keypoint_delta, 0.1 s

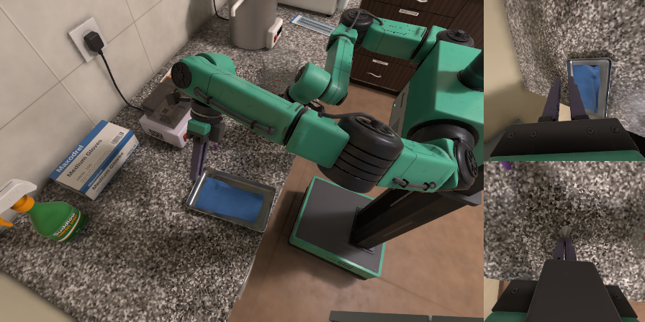R 91 610 487, -32 94 11, 33 0 94, 2. L -104 498 268, -23 86 -46, 29 51 81, 14. Camera 1485, 0 86 52, 100 0 0

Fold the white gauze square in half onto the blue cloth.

R499499500503501503500501495 L499501500500499500500499500
